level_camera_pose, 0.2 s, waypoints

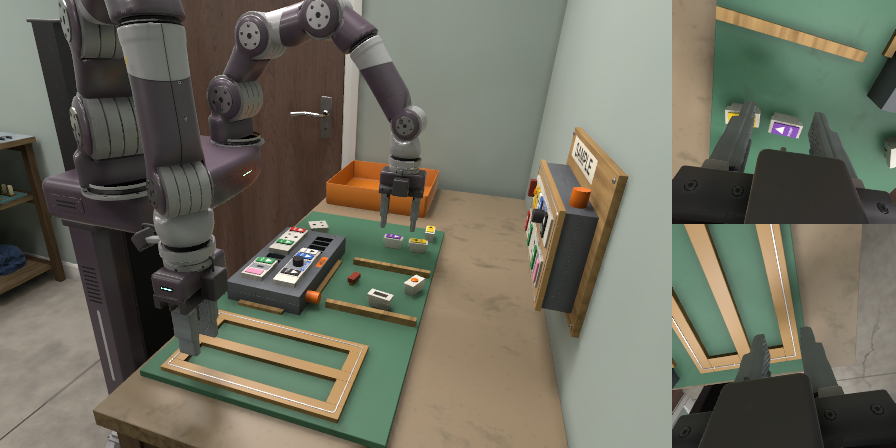R -184 398 501, 0 100 1, -33 1 -95, 33. L 152 384 898, -1 100 0, -97 -1 25, 55. Base. Camera 481, 1 40 92, 100 -3 0
R454599375500600501467501405033 L538596474499600500403499525055 B500500500

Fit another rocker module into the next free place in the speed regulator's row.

L549598479500600501403500523055
